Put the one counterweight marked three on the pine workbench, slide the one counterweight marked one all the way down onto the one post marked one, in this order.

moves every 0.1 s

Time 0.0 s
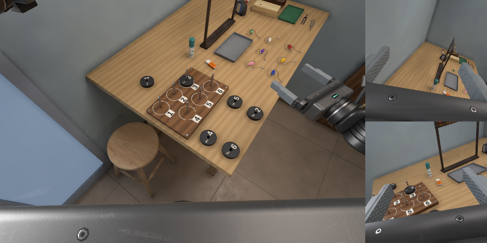C559 R573587341449507586586500551110e632614232 L437534365536507593593494464110e361564291

R500500500500500500492
R496501502
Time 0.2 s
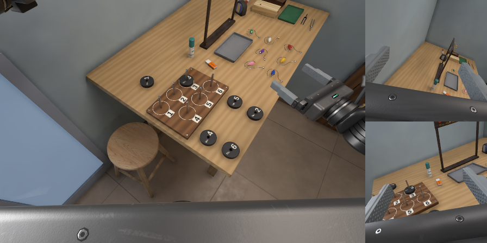C559 R573587341449507586586500551110e632614232 L437534365536507593593494464110e361564291

R491504506500500500484
R480509514497499498500
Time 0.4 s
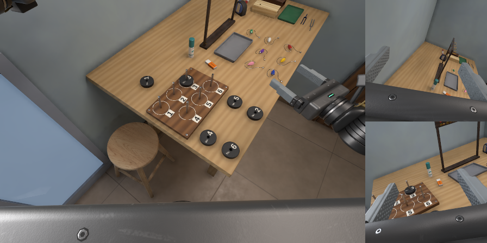C559 R571588342449507586586500551094e631615234 L437534365536507593593494464110e361564292

R469515522494497496492
R461518528491495494500
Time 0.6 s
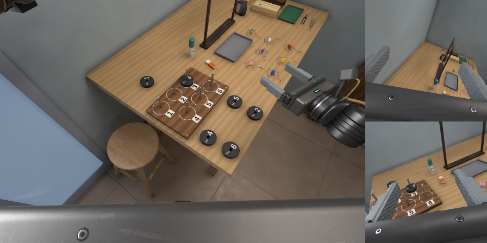C559 R564591347447513584585500553086e630616242 L437534365536507593593494464110e361564292

R456521531488493492492
R455522532486493491500
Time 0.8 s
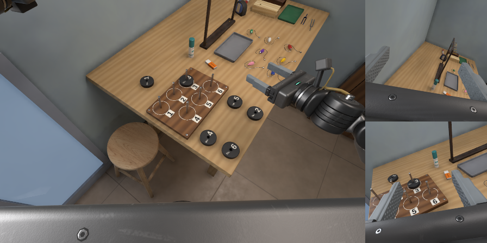C559 R555595353444522580582500557078e629616255 L437534365536507593593494464110e361564291

R455523531485492490500
R455523531486492489500
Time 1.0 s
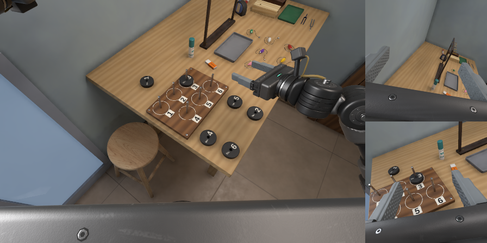C559 R546600360442534574579500561078e626613270 L437534365536507593593494464110e361564291

R456523530486492488500
R456524530486493488500
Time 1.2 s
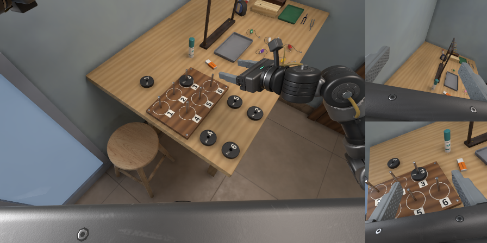C559 R537605366442544568576500565078e621609284 L437534365536507593593494464110e361564291

R456525530486493488500e456482562
R456526530487493488500
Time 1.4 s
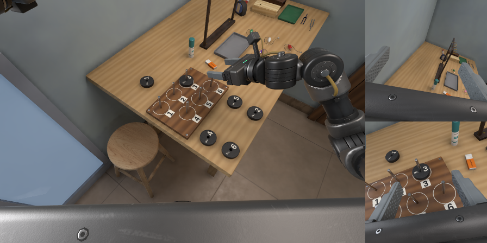C559 R529610372443555561573500569078e613606296 L437534365536507593593494464110e361564291

R456526529488492488500e456474551
R458528528488492488500e458469548
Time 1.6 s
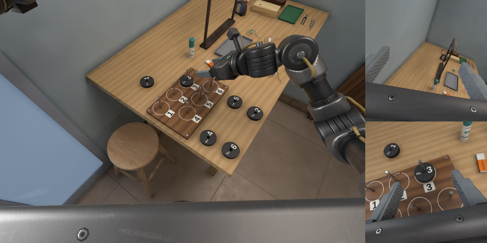C559 R520615378444564553569500573078e604602306 L437535365536507593593494464110e361564291

R461529527489493487500
R463532525490494489500
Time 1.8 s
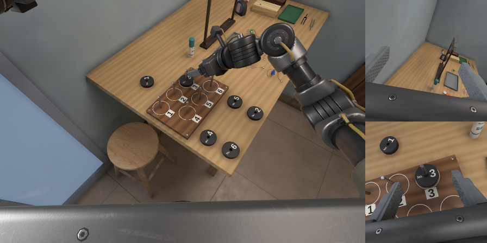C559 R512621383448572545565500576078e595596315 L437534365536507593593494464110e361564291

R467533523493495492500
R477530515496497495500
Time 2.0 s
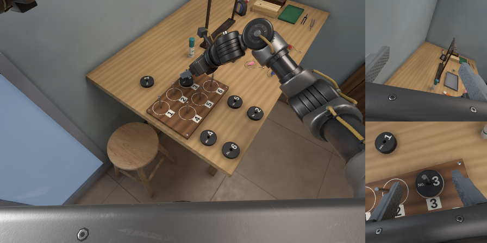C559 R506627387450577540562500578078e586592319 L437534365536507593593494464110e361564291

R488521508
R497511503
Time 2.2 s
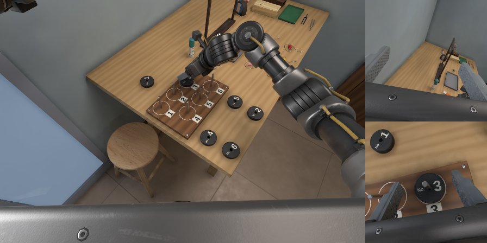C559 R505631388451578539562500578078e582592320 L437534365536507593593494464110e361564291

hold
hold
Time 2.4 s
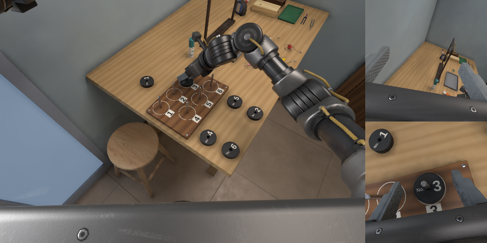C559 R504632388451578539562500578078e582593320 L437534365536507593593494464110e361564291

hold
R500501500
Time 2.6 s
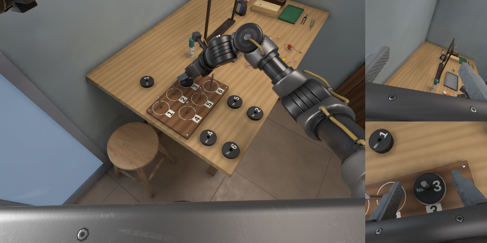C559 R504632388451578539562500578078e582593320 L437534365536507593593494464110e361564291

R500505499
R500509499
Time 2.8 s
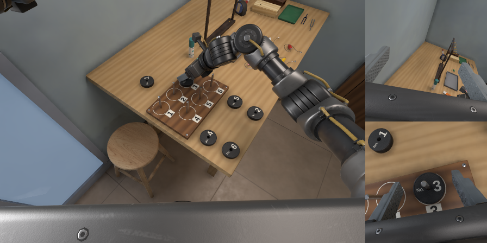C559 R504633388451578539562500578078e582593320 L437534365536507593593494464110e361564291

R500516499
R500521500
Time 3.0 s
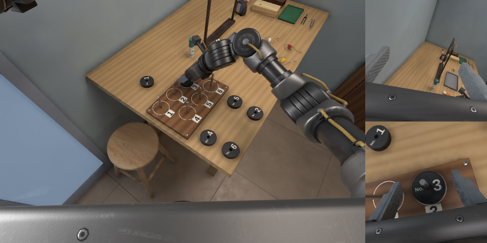C559 R504636388451578539562500578078e582594319 L437534365536507593593494464110e361564291

R500521499
R500515500
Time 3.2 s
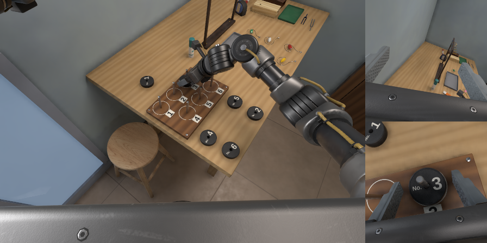C559 R504640388451578539562500578078e582596318 L437534365536507593593494464110e361564291

R500509500
hold
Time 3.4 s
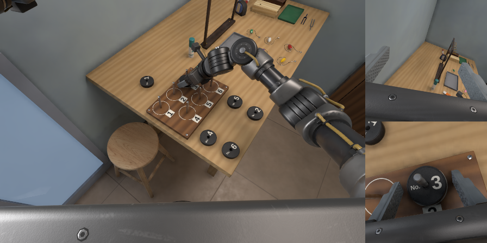C559 R504642388451578539562500578078e582597318 L437534365536507593593494464110e361564291

R499501500
hold
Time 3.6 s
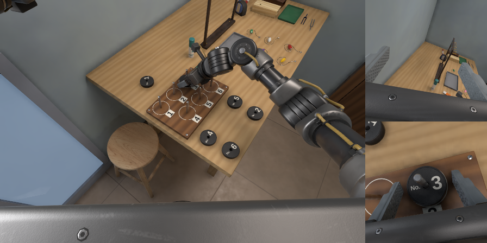C559 R504642388451578539562500578078e582597317 L437534365536507593593494464110e361564291

R500500499500500500470
hold
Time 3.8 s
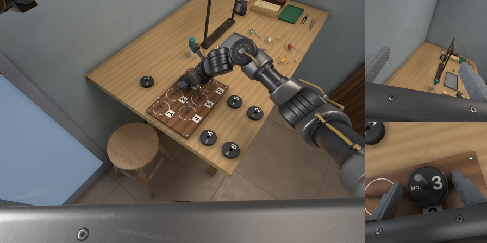C559 R504642388451578539562500578073e582597317 L437534365536507593593494464110e361564291

hold
hold
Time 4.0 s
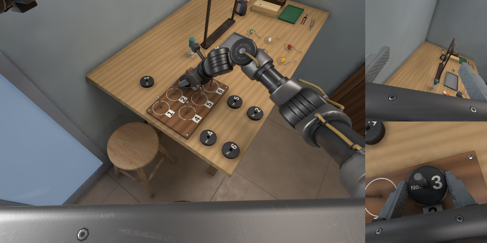C559 R504642388451578539562500578060e582597317 L437534365536507593593494464110e361564291

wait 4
R500496500
R500492500
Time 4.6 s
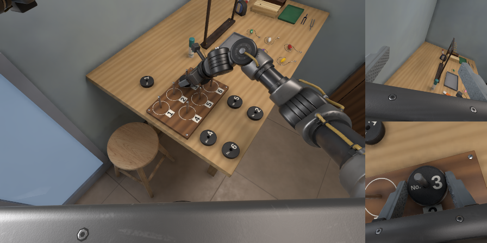C559 R504642388451578539562500578060e582597317 L437534365536507593593494464110e361564291

R500483500
R500476500
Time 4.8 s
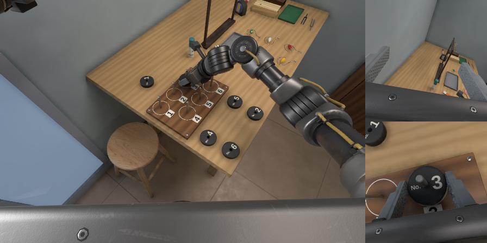C559 R504639388451578539562500578060e582596318 L437534365536507593593494464110e361564291

R501471500
R500470500
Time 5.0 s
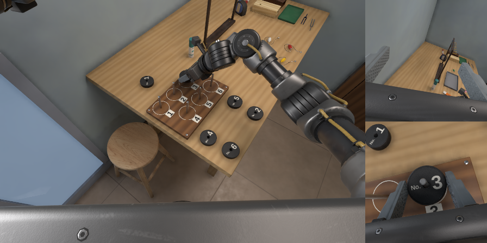C559 R504634388451578539562500578060e582594320 L437534365536507593593494464110e361564291

R500468500
R501467500
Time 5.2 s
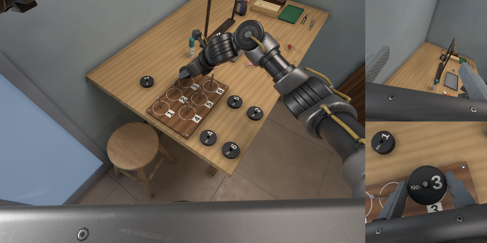C559 R504628388451578539562500578060e582591321 L437534365536507593593494464110e361564291

R505468501500501500500
R512471504500503500500e509479508
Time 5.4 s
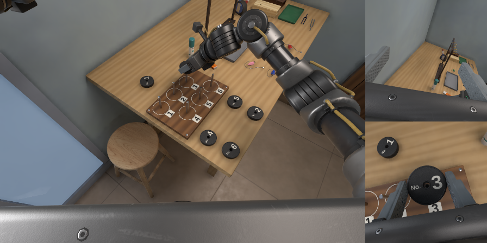C559 R505622388451578540563500578060e583587323 L437534365536507593593494464110e361564291

R528482509500508500500
R544492514500514500500
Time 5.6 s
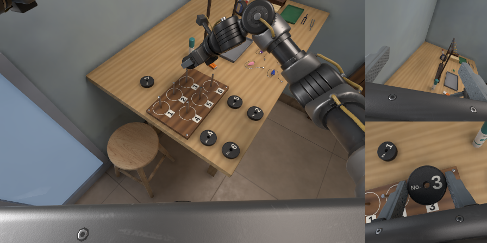C559 R509617390453578542566500575060e586584324 L437534365536507593593494464110e361564291

R554504517500518500500
R555509518500520500500
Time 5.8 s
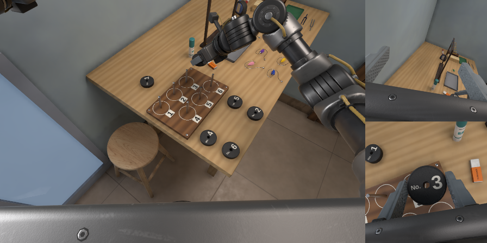C559 R520618393458578547575500567060e591584322 L437534365536507593593494464110e361564291

R554515517500520500500
R552518517500520500500
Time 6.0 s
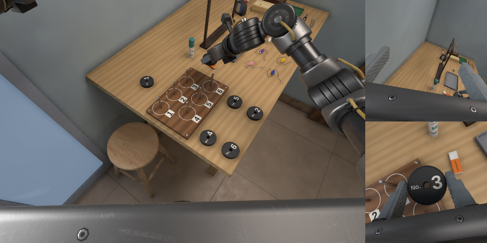C559 R530621397465578552583500556060e596585320 L437534365536507593593494464110e361564291

R552522516500521500500
R550525515500520500500
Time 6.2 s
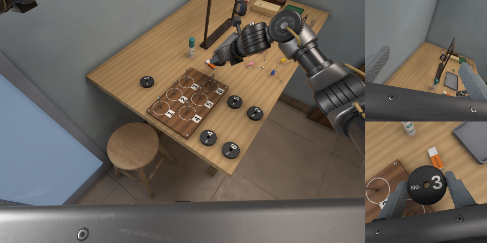C559 R540625400472578556590500544060e600587318 L437534365536507593593494464110e361564291

R542529512501516500500
R532531510501511500500
